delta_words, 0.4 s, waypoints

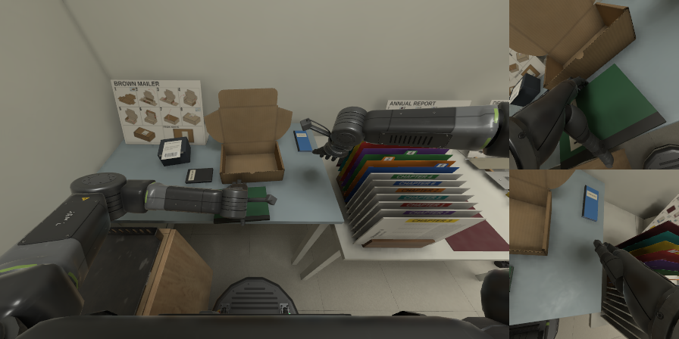R 225 454 380, -15 95 -27, 43 31 85, 30, tips 56 104 74, 26 144 97, 4 153 102, -18 145 97, -39 119 90. L -45 582 327, 0 100 0, 6 0 -100, 96, tips 15 32 111, 21 -125 111, 4 -124 113, -13 -123 111, -28 -116 93. Base. Head 0 49. Camera 587, 0 75 66, 100 0 0

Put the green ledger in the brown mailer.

R right 6 down 2 near 6 tipnear 2 cw 7 open 1t500500500i500500500m500500500r500499501l500502497 L right 83 down 2 away 5 ccw 1t500495504i501503501m500502501r501503501l500500500
